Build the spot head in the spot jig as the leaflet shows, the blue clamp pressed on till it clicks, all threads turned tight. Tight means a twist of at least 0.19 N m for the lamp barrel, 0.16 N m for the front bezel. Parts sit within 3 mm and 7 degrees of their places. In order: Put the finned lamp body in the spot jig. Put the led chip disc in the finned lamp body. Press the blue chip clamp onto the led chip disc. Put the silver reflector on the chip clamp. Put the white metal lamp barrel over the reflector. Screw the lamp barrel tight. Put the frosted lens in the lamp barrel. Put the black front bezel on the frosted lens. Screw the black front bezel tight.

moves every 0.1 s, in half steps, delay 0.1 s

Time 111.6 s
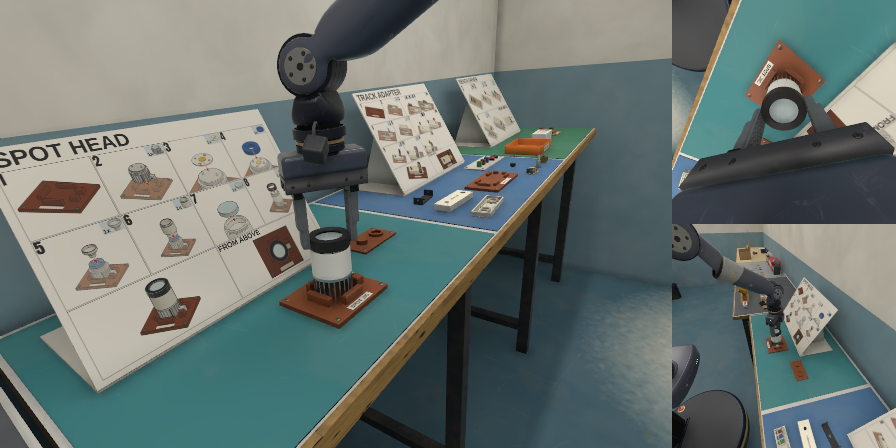C521 R494557378500600500402500483058e556447354

R502500500498606500500
R504500498500608500500
R504500498500606500500
R502500498500608500500
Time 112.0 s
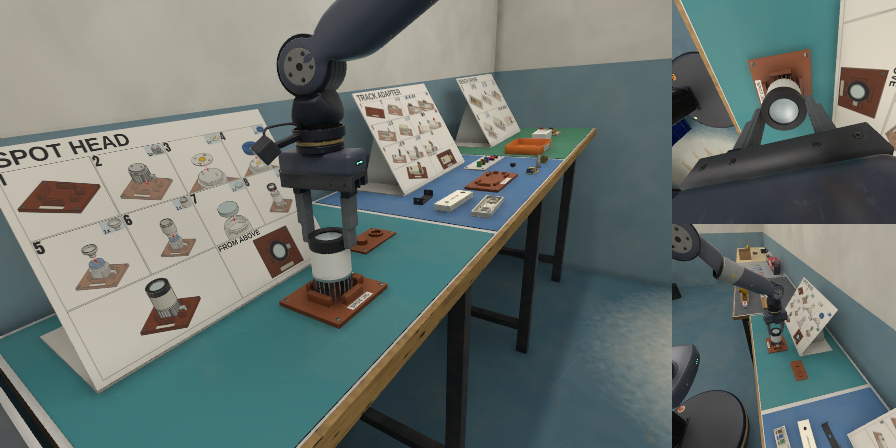C521 R494557378501600500419501559058e556447354

R502500500500608500500
R502500498500604500500
R502500500500586502500
R502500500500562502500
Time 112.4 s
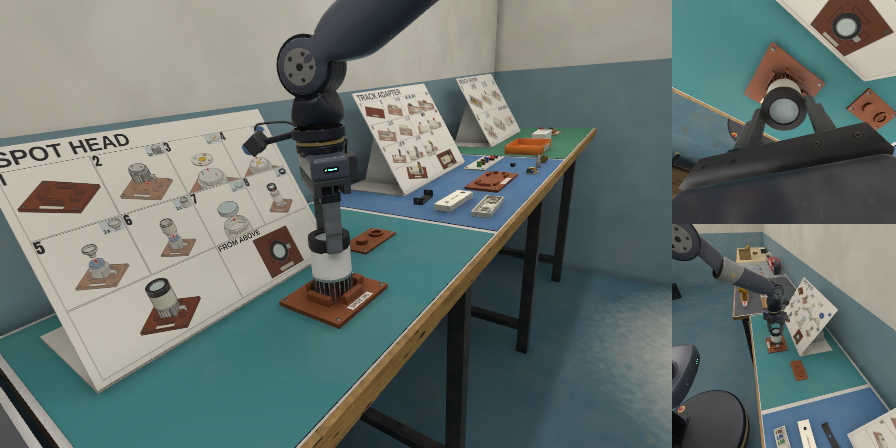C521 R494557378501600500494500600058e556447354

R502500500500534500500
hold
hold
R502500498500494500511
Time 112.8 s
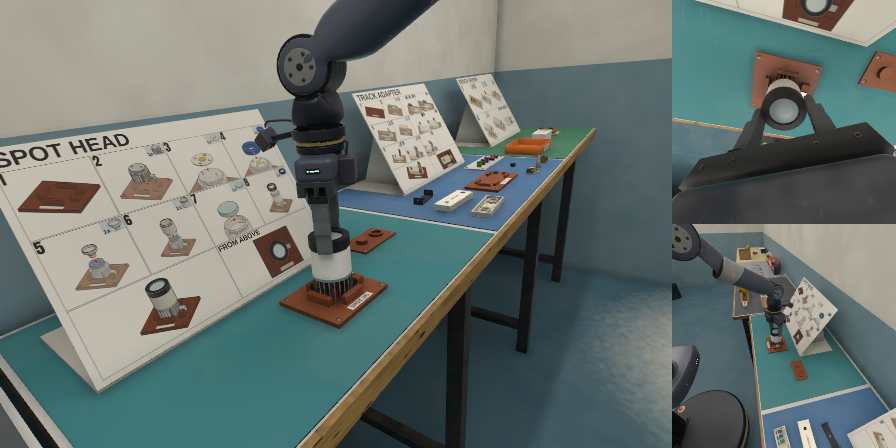C521 R494557378501600500516500599058e556447354

R502500498500484500500
R502500500500460500500
R502498502500434502500
R502498500500412500500
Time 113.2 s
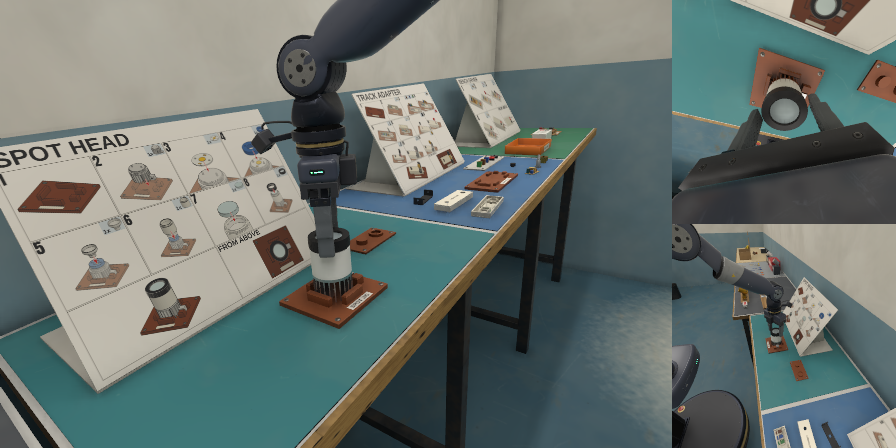C521 R494557378501600500494500600069e556447354

R502496500500400500500
R502498500500396500500
R504498500500394500500
R504498500500392500500
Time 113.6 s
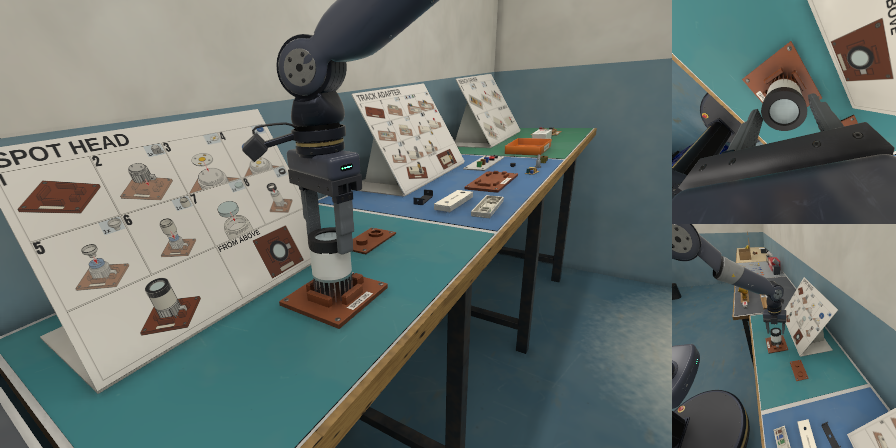C521 R494557378501600500435501576069e556447354

R502498500500392500500
R502498500500394500500
R502498500500394500500
R502498500500394500500
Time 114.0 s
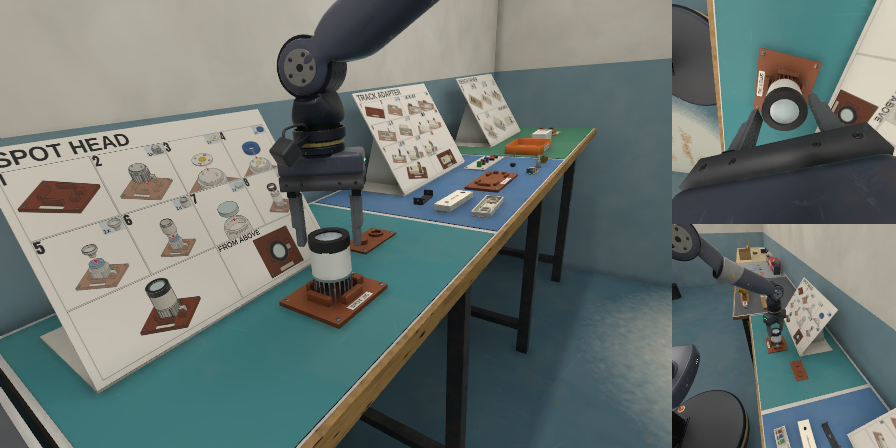C521 R494557378501600500400501496069e556447354

R502498500500394500500
R502498500500394500500
R502498500500394500500
R502498500500394500500
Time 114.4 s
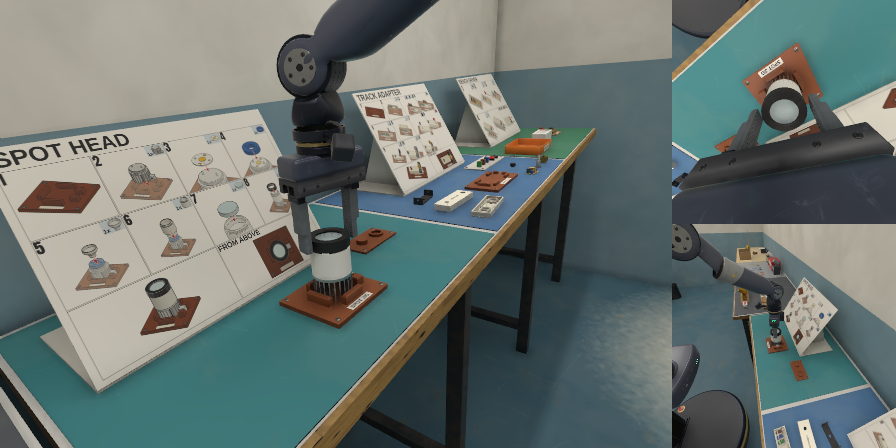C521 R494557378501600500427501432069e556447354

R502498500500392500500
R502498500500394500500
R504498500500394500500
R504498500500394500500
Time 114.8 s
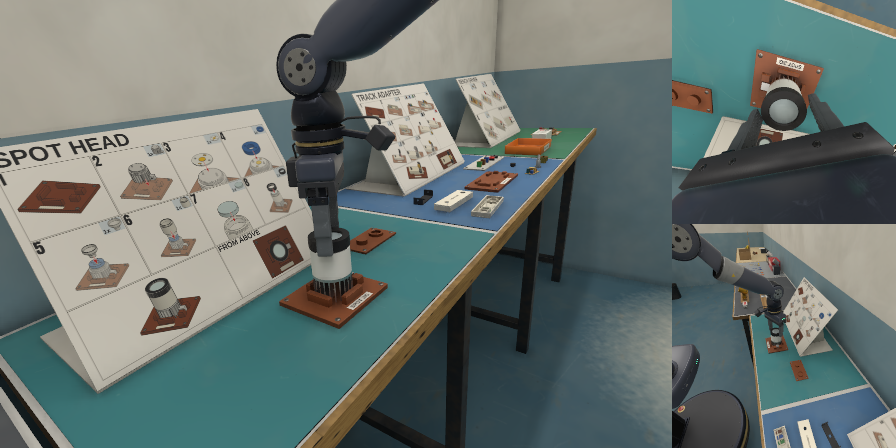C521 R494557378501600500508500400069e556447354

R502498500500392500500
R502498500500392500500
R502500500500394500500
R502498500500394502500
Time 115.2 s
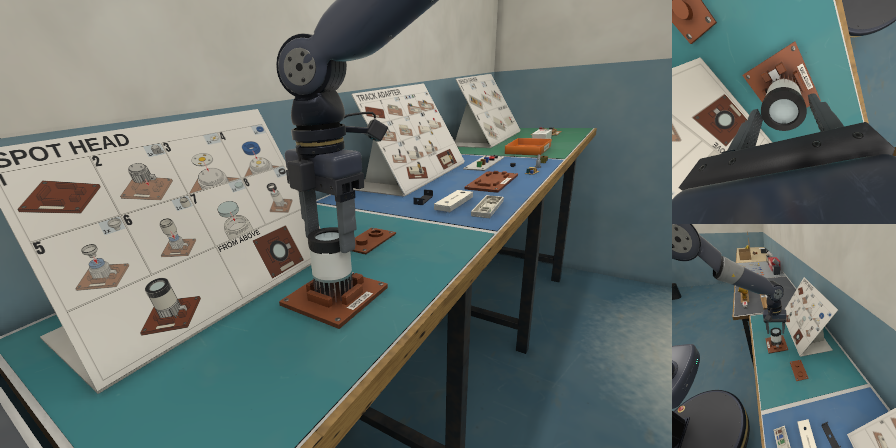C521 R494557378501600500571499430069e556447354

R502498500500392502500
R504498500502392500500
R502498500502394500500
R502498500500394500500
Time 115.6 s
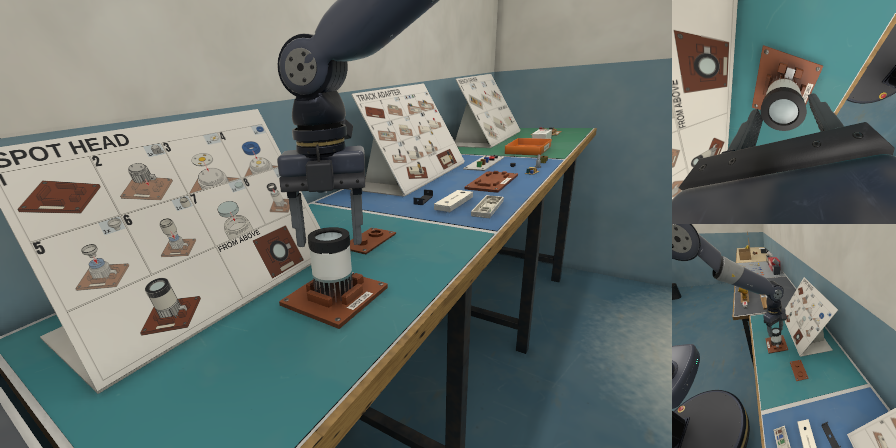C521 R494557378501600500600499503069e556447354

R502498500500396500500
R502498500500414500500
R502498500500440500500
R502498500500468500500
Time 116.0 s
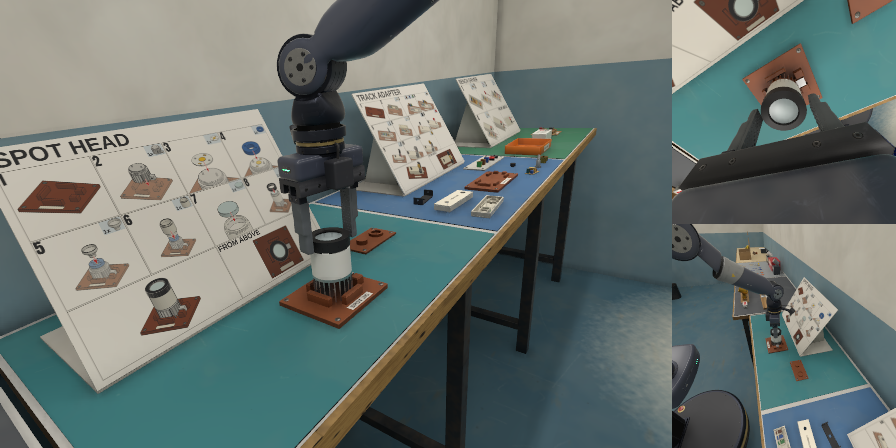C521 R494557378501600500572500570069e556447354

R502498500500488500500
hold
hold
R504500500500506502460
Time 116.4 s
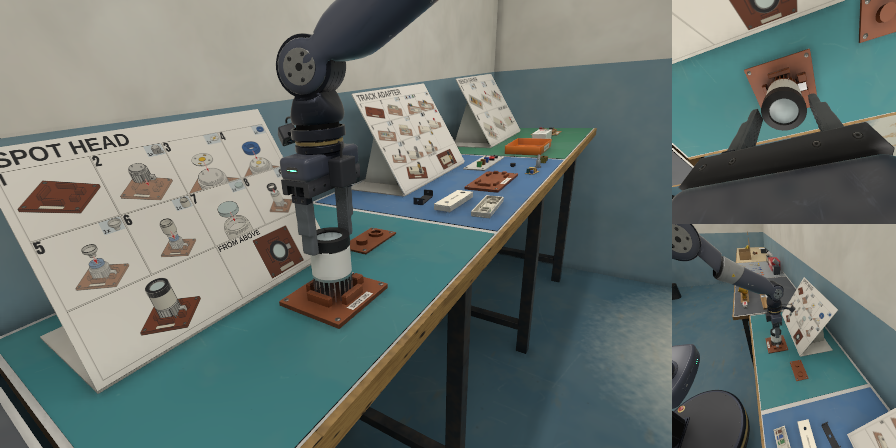C521 R493557378501600500561500579069e556447354

R504498500500516502460
R502498500500540500460
R502498500500566500460
R502498500500586500490
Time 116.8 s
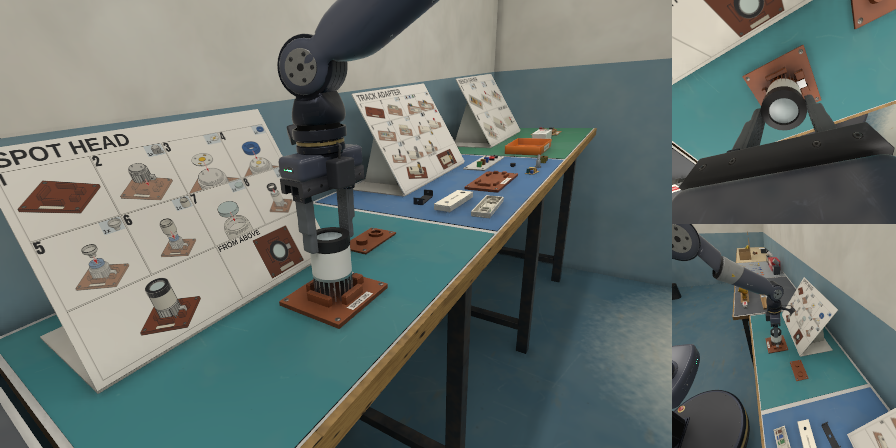C521 R494557378501600500576500565059e556447354

R502498500500602500490
R502498500500608500490
R502498500500610500500
R504498500500610500500
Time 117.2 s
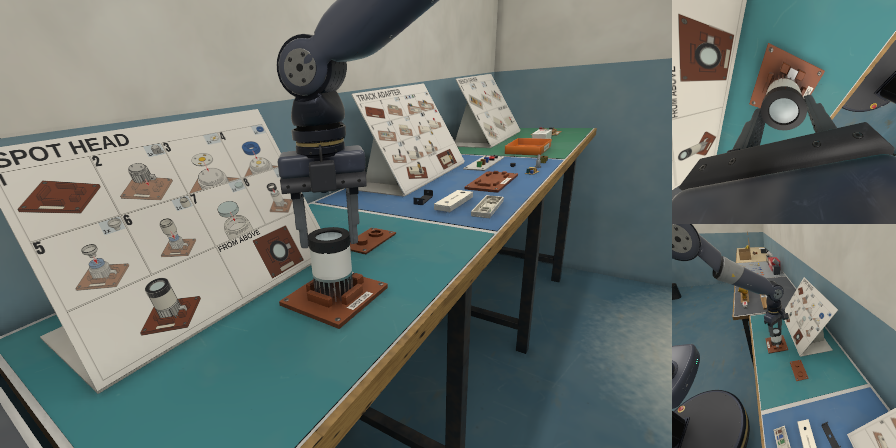C521 R494557378501600500600499494058e556447354

R504498500500608502500
R504498500500608502500
R504500500498610500500
R502500500498610500500
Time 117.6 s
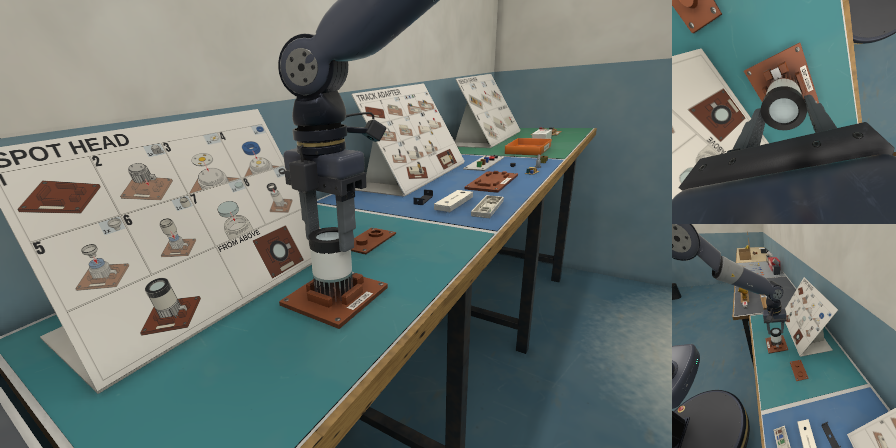C521 R494557378500600500563500422058e556447354

R502500500498610500500
R504500498500610500500
R504500498500608500500
R504500498498610500500
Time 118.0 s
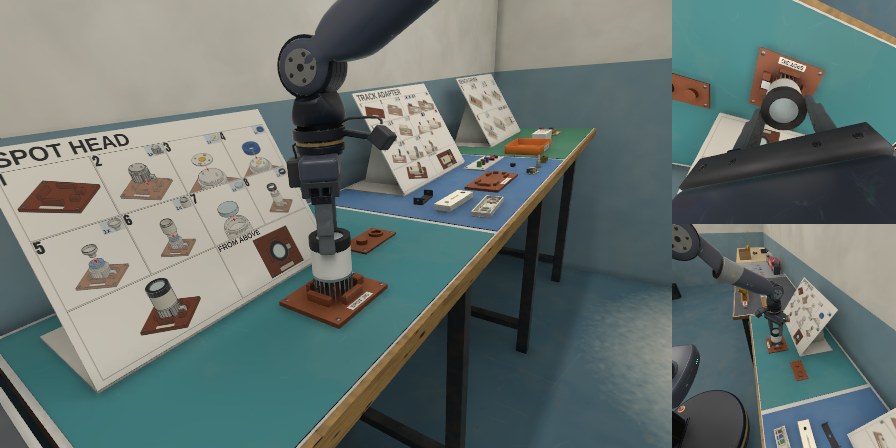C521 R494557378500600500485500401058e556447354

R504500500498610500500
R502500500498610500500
R502500500500610500500
R504500498500610500500
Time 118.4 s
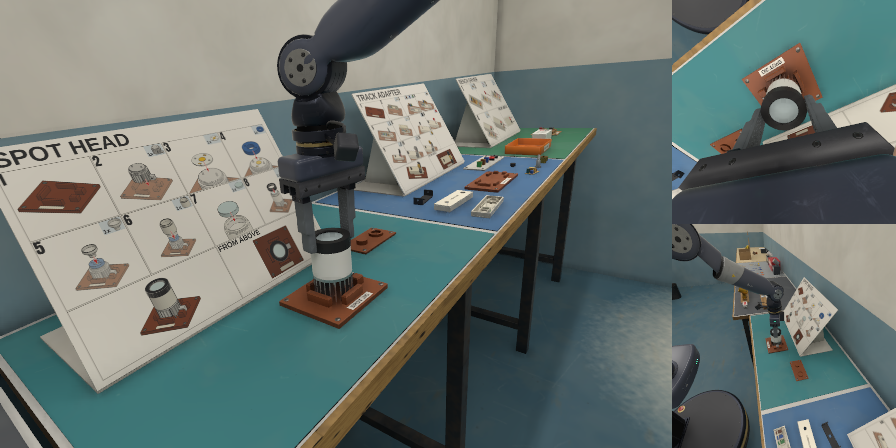C521 R494557378501600500417500445058e556447354

R504500498500608502500
R502500500500608500500
R502500500498608500500
R502500500500594500500
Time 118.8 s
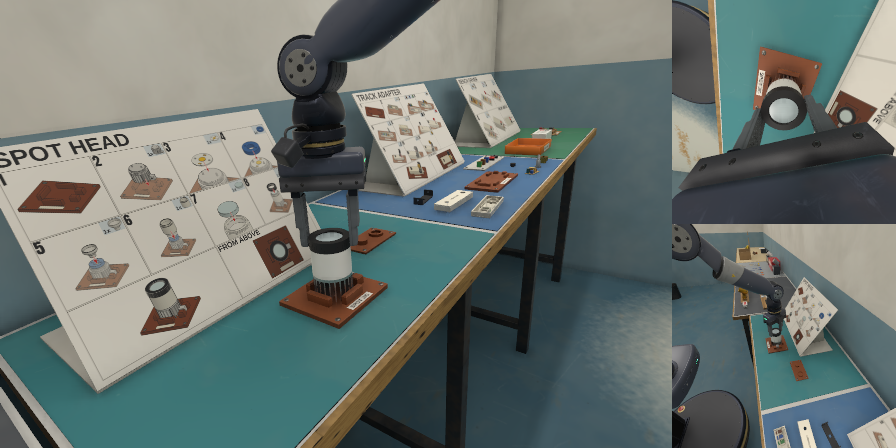C521 R494557378501600500405501533058e556447354

R502500498500576502500
R502500498500560500500
R502500500500550500500
R502500500500540500500
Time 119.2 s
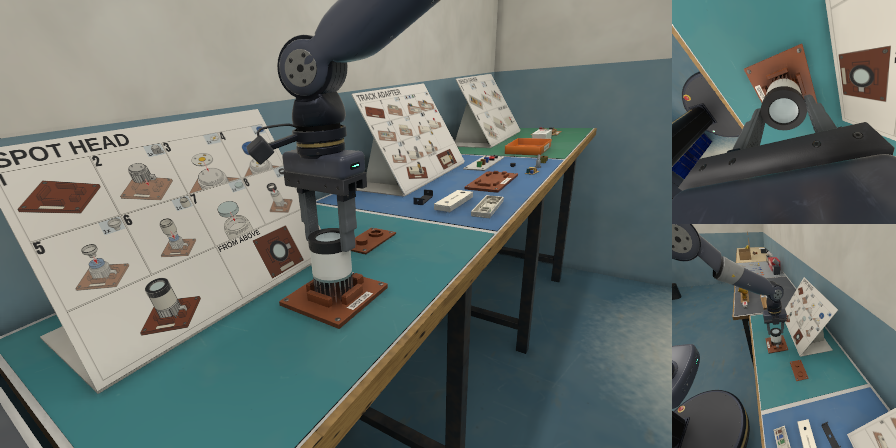C521 R494557378501600500429501570058e556447354

R502500500500534500500
R502500500500530500500
R502500500500530500500
R502500500500530500500
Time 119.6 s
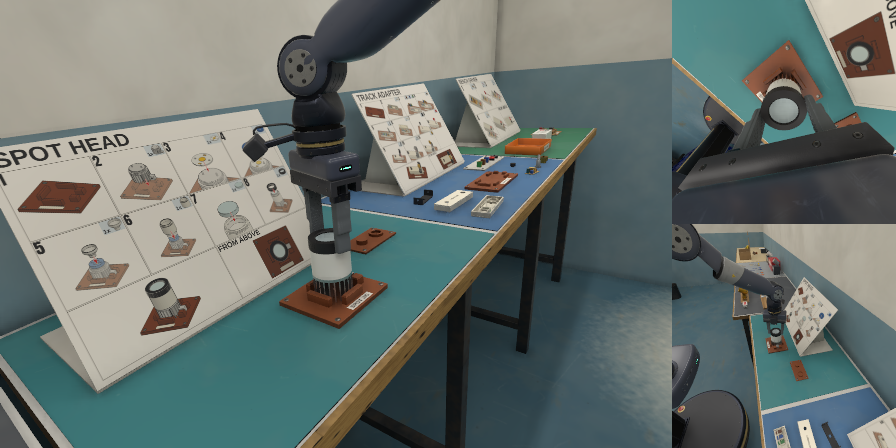C521 R494557378501600500449501586058e556447354

R502500498500528500500
R502500498500522500500
R502500498500516500500
R502500500500512500500
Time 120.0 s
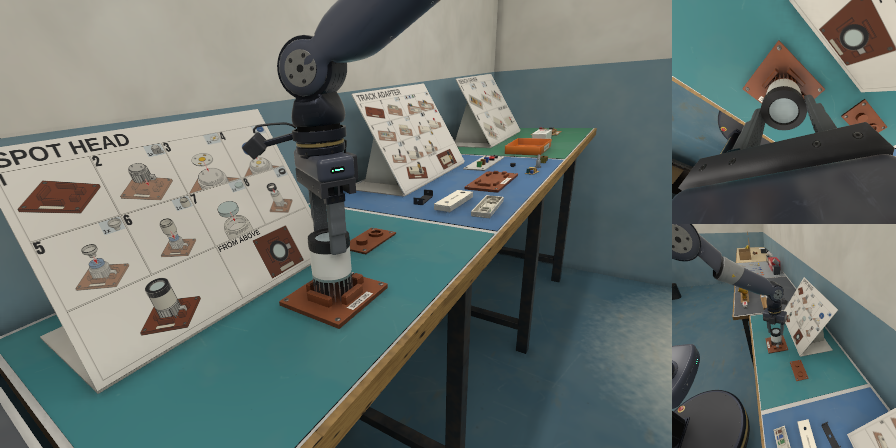C521 R494557378501600500465500594058e556447354

R502500500500510500500
R502500500500510500500
R502500498500512500500
R502500498500512500500
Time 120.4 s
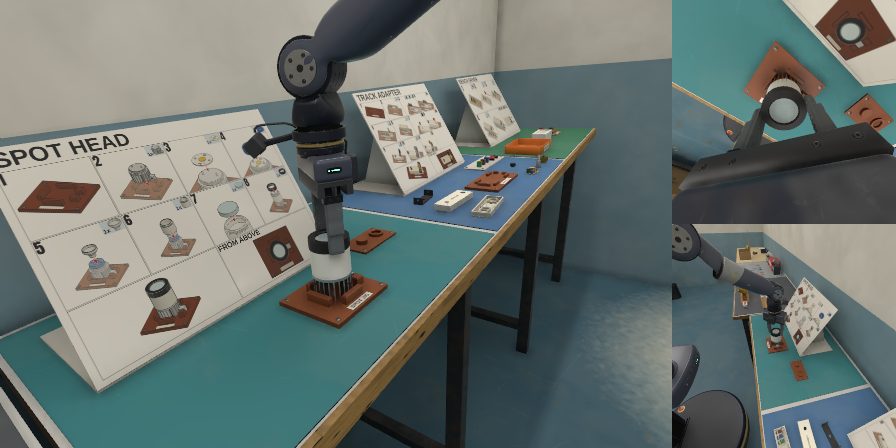C521 R494557378501600500472501596058e556447354

R502500500500512500500
R502500500500512500500
R502500500500510500500
R502498500500498500500
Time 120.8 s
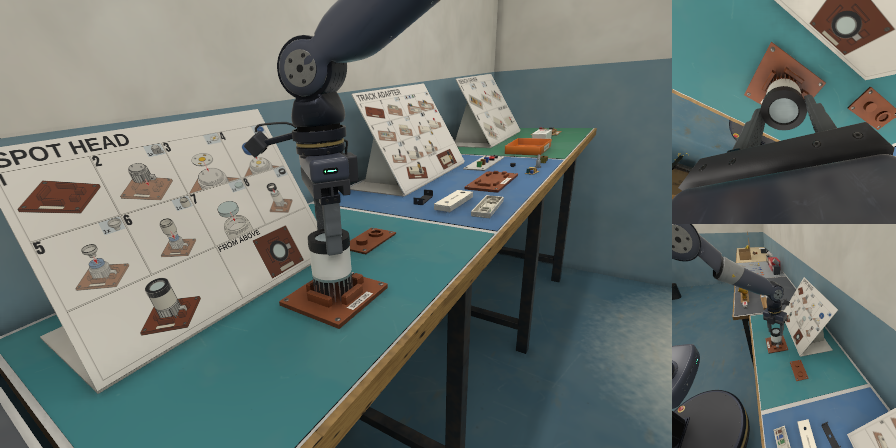C521 R494557378501600500479500598058e556447354

hold
hold
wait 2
R502498500500500500527
hold
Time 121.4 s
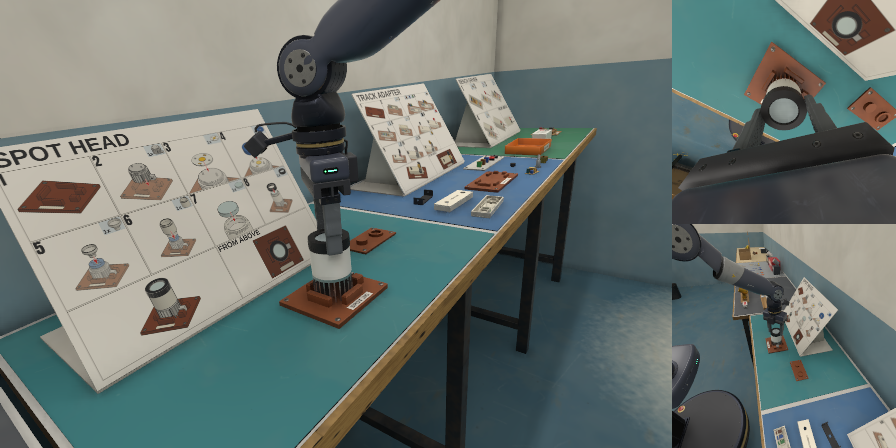C521 R494557378501600500478501598058e556447354

hold
hold
hold
hold
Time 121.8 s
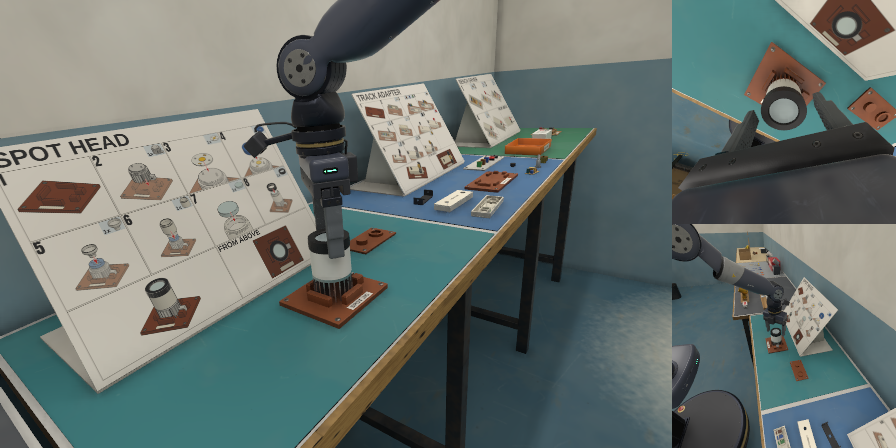C521 R494557378501600500478501598085e556447354

hold
R502492500
R504482500500500502500
R508472497502500506500
R516466495503500510500
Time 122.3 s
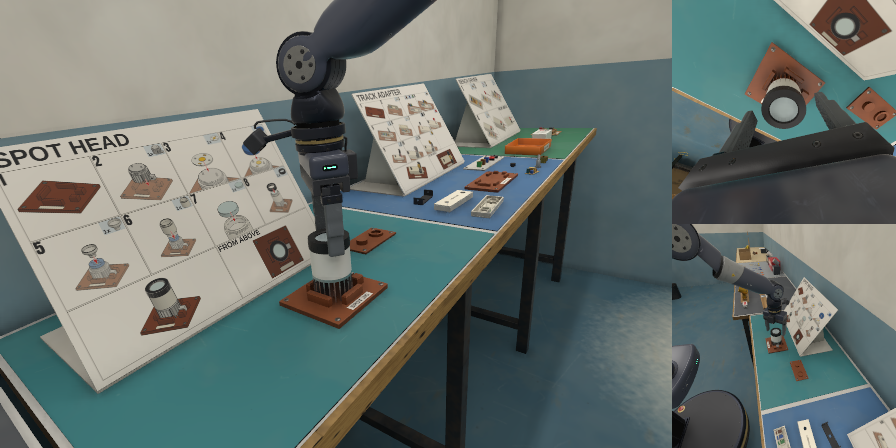C521 R494555378500600500478500598085e558445354

R525462492507500517500
R531462490508500523500
R537464487510500527500
R539468487510500527500
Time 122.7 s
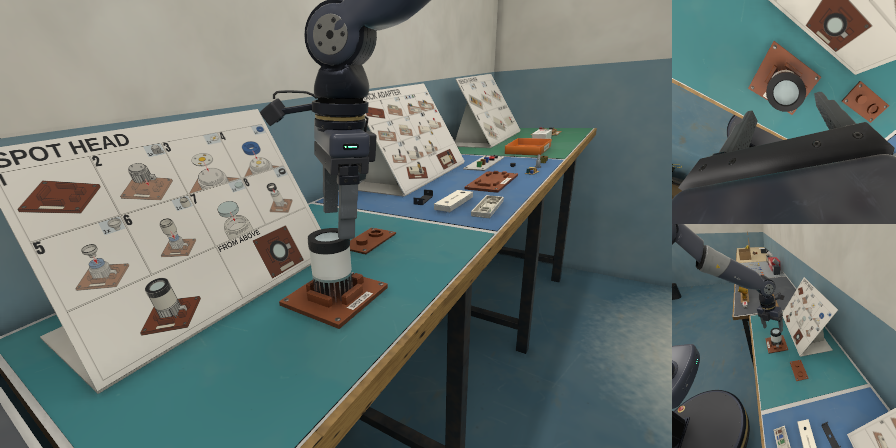C521 R499548376486599505478492597085e570434349

R537472487510500525500
R533476488508500523500
R523482492505500516500
R516488495503500510500
